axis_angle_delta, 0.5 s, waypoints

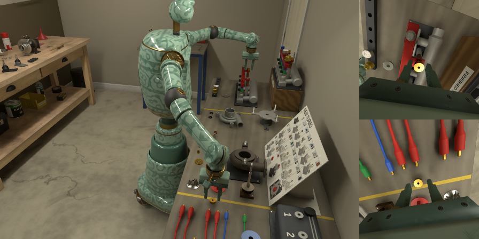R 279 -754 39, -1 0 -100, -99 13 1, 41. L 540 396 174, 0 0 -100, 100 -7 0, 34. Base. Camera 222 -1550 851, -8 86 -50, 100 10 0

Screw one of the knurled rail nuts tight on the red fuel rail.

right position: 0.0 0.0 0.0
left position: 0.1 0.0 0.0; rotation: 0.00 0.00 -1.00 17.6; gripper: 0.0
base: 0.0 0.0 0.1
